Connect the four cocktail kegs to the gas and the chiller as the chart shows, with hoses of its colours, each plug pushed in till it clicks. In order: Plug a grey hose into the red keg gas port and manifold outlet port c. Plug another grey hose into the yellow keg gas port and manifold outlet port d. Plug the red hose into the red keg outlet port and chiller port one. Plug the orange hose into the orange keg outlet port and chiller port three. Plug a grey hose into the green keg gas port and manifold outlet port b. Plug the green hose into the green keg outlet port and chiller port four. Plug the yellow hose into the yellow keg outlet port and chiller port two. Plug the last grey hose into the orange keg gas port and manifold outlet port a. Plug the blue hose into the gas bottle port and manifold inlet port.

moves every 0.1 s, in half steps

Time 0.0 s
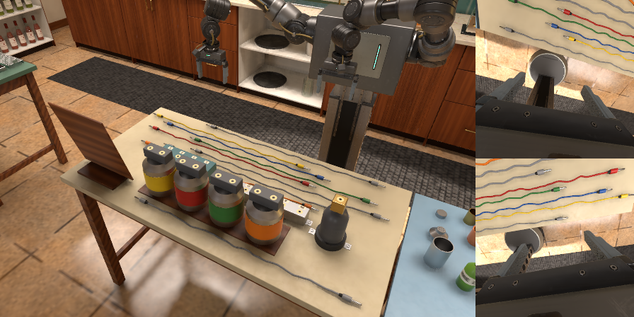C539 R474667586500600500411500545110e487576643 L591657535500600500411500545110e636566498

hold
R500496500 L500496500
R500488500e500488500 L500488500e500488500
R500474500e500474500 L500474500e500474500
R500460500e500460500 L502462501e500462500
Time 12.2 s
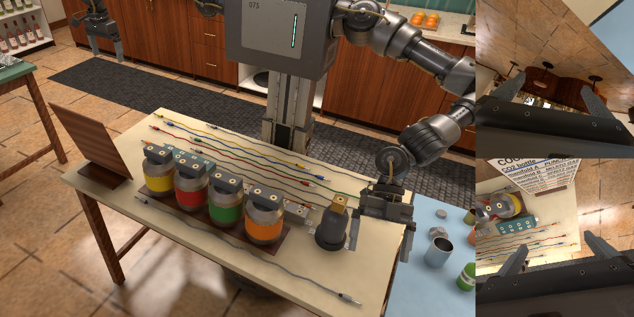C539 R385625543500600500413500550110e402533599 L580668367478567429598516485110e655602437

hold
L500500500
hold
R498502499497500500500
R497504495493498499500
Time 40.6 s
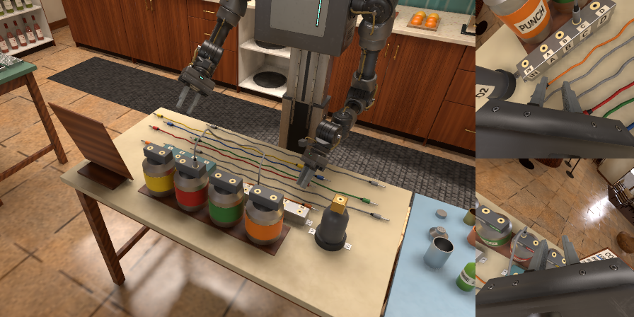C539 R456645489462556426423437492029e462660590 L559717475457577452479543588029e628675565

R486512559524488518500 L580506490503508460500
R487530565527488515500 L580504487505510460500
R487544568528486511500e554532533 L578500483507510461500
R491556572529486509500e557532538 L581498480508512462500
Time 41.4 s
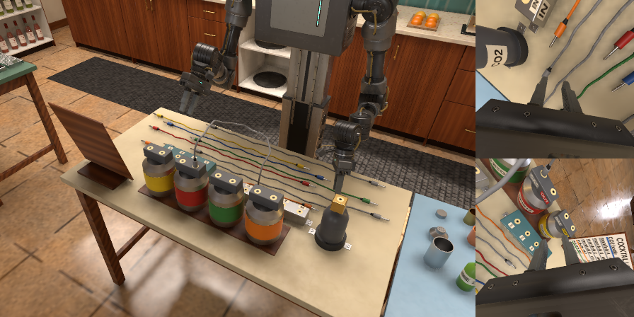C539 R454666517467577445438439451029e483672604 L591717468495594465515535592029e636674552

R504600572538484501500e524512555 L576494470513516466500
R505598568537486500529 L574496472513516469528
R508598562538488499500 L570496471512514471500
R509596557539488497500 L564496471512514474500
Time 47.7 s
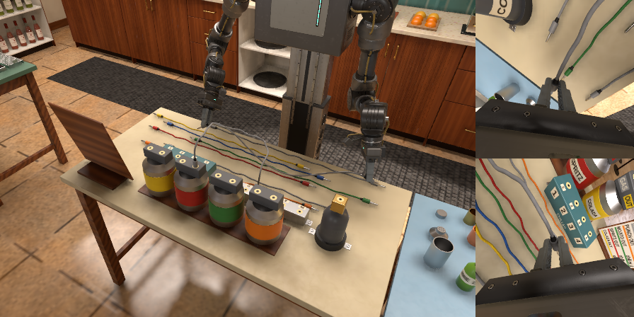C539 R466703552482571432438439452014e476657666 L612703470503593464517535592014e627675561

R477464462470504480500 L384456506498482533500
R476466458476504479500 L383458505498484530500
R471468454479506479500 L380462505498484530500
R467468453484506479500 L378462504499484528500
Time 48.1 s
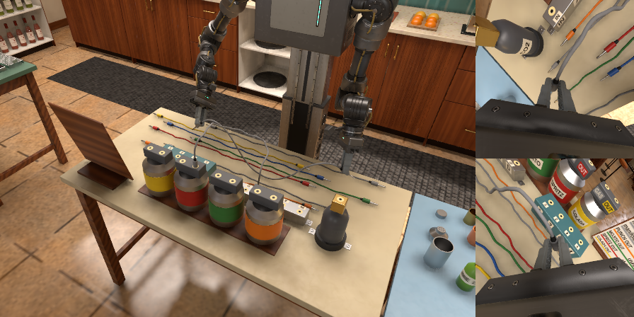C539 R460696543489561422428441464014e467654664 L589695471489592462498538593014e614675560

R465468449484506479500 L377464505501484530500
R463468445487508478500 L376464507500486531500
R463470439488508477500 L374468508500486531500
R461468438491510477500 L377472508500486531500
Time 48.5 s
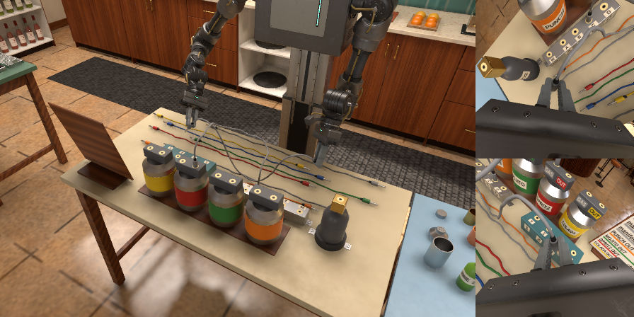C539 R453690532493556417418450473014e459654655 L565688472475588460481536591014e608675557

R459464434494510476500 L377476508501486533500
R459462428492512475500 L376480509501486535500
R457458421494512474500 L375488511503488537500
R458456414494514471500 L373496510501490538500
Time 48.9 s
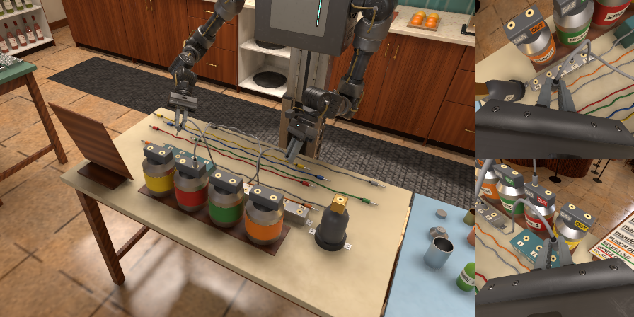C539 R444683517496553415408465482014e451655642 L540684474459581458465528589014e607675550

R458452411494514471500 L380508511503492539500
R462452409492516469500 L389520510503494542500
R468452412491516471500 L400534509505498544500
R474454417488514471500 L413544507503502542500
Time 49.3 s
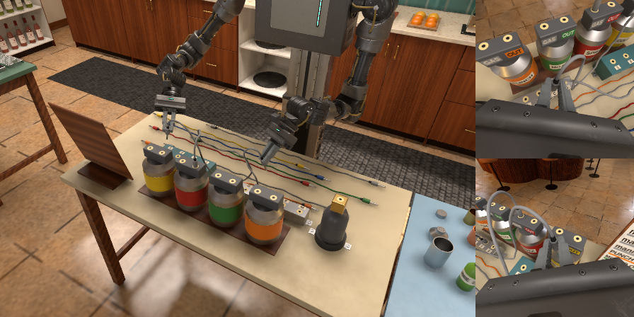C539 R437674499497549413402483494014e447655623 L519689476440569459456515589014e610675544

R477460422484512473500 L424556506505508541500
R482470429484510476500 L439566503506512539500
R491490443486506483500 L460574500505512531500
R497508461489504488500 L477576499503508521500
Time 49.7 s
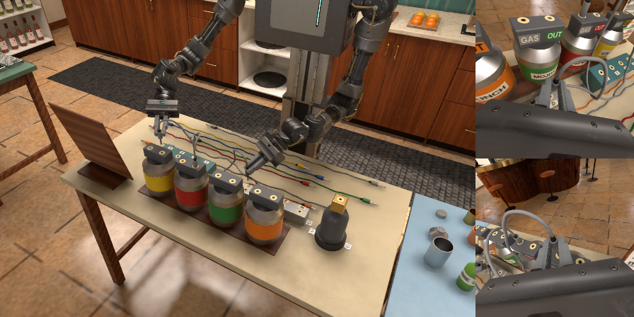C539 R434669486499540408400498500014e448656611 L508701476423554465460502592014e606675547

R500522482 L491560498502504510500
R498524496 L498542499
R499518502 L503522500
hold
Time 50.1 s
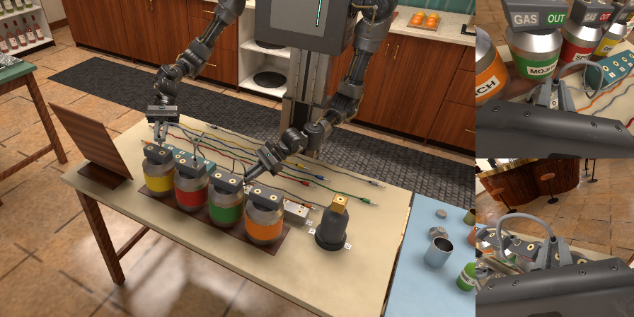C539 R434673485499538408400500501014e451658609 L507708476421552467461500592014e606675546

L501502498500500500500
hold
L501502498
hold
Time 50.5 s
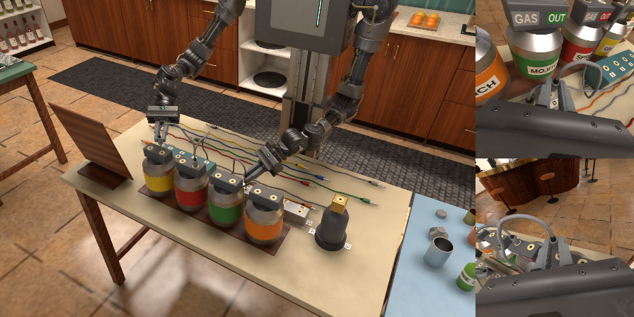C539 R434673485499539408400500501014e451658609 L507709476421552467461500592014e606675546

R500502500 L501504498
R501506496 L501508498
R501512496 L501512498
R503514497 L501514498
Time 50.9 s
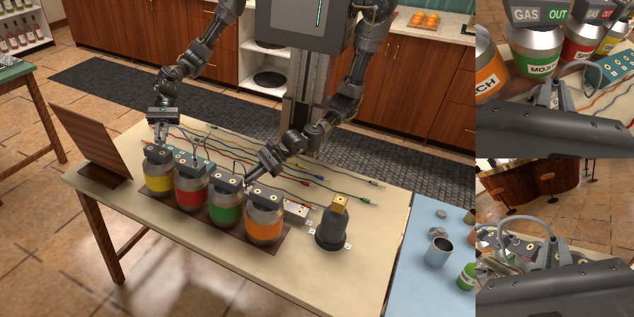C539 R434675484499538408400500501014e451658609 L507710476421552467461500592014e607675546

R500514500 L501514498
R500510500 L500512500
hold
hold
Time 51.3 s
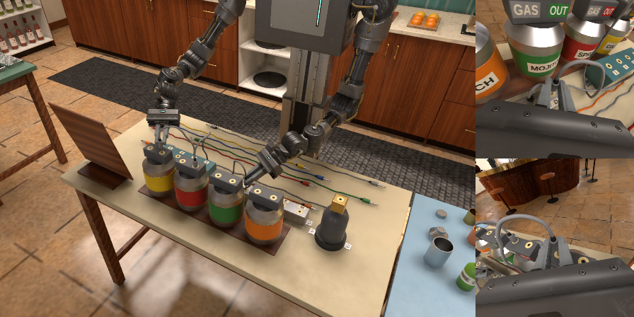C539 R434676485499538408400500501014e452658609 L507711476421551466461500592014e607675546

hold
hold
hold
R502510501 L501514498
R501520498 L503522500
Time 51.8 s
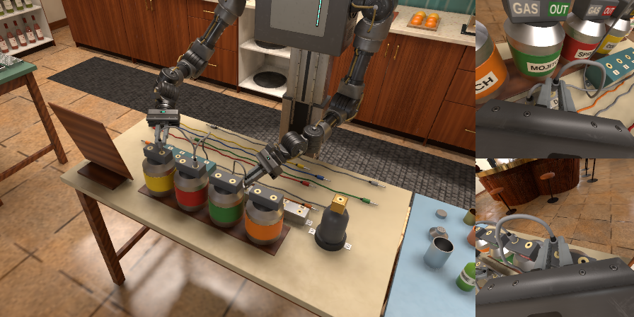C539 R434677485499538408400500501014e452658609 L507712476421551467461500592014e606675546

R501530498 L503532500
R500536500501500498500 L503538500
R501542498 L501544498
R501544498 L501544498
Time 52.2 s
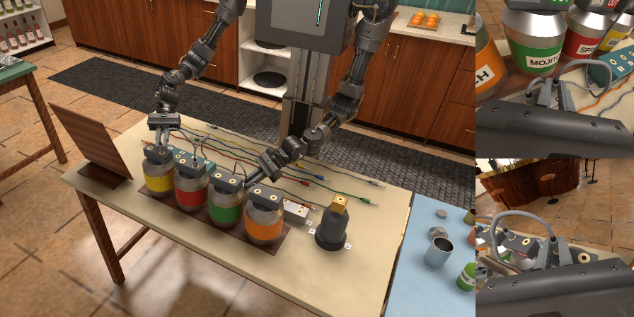C539 R434681485499536407400500501014e454659608 L507716476420550466461501592014e606674545

R501542498 L501542498
L501530498
R501512498 L501514498
R501500498 L501502498
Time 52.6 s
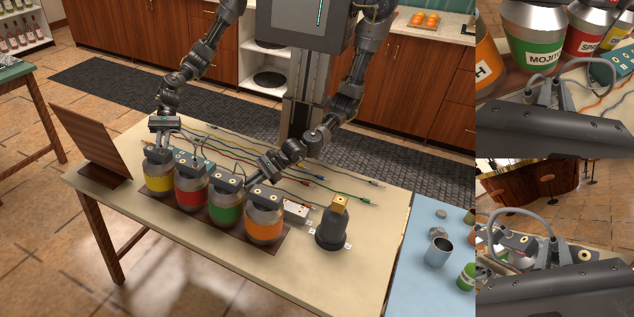C539 R434683485499536407400500501014e455660608 L507718476420549466461501592014e606675544

R501498498 L501500498
hold
hold
hold
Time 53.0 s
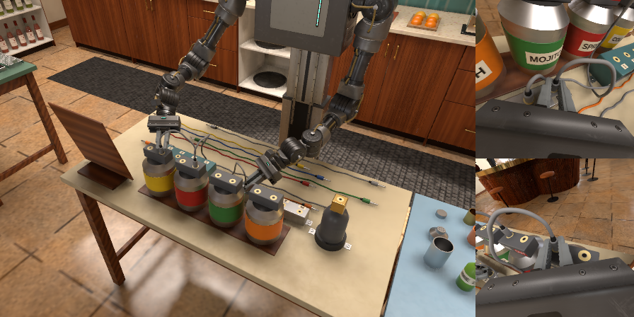C539 R434683485499538408400500501014e454660608 L507718476421552467461500592014e606675545

hold
R503498500500500500514 L503500500500500500515
hold
hold
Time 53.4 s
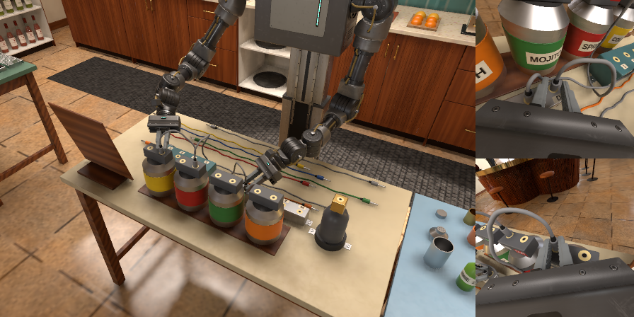C539 R434683485499539408400500501017e454660608 L507718476421552467461500592029e606675545

hold
hold
hold
R498496506 L504496501
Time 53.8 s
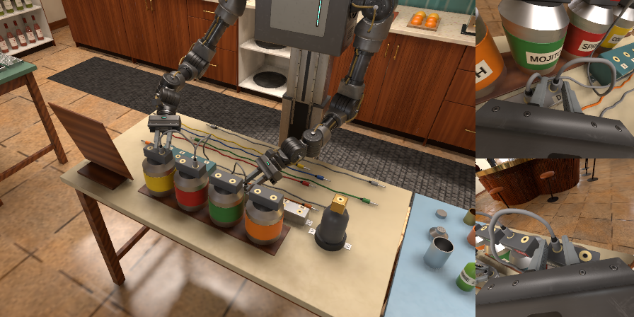C539 R435683485499538408400500501028e454660608 L507718476421552467461500592029e606675545

R500488516 L513488503
R500478534500500503500 L529474512501500498500
R503466555502500507500 L547460519500500497500
R502466562504500514500 L554462526500500494500
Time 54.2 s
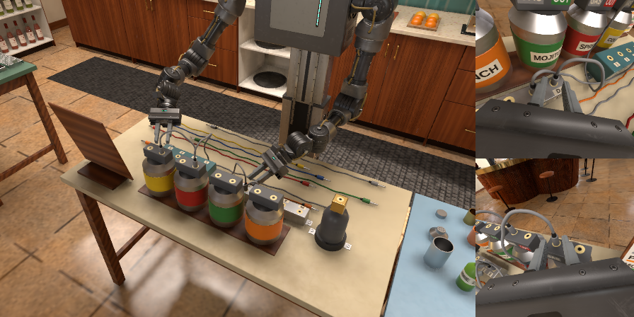C539 R434678492498539408400497501028e453659615 L514712478422553467461501592029e611675548

R504478554509500526500 L545478528501502490500
R503496537513502534500 L533496526502502489500
R499506526516504537500 L526508519500504487500
R499510523517504536500 L524512518500504487500
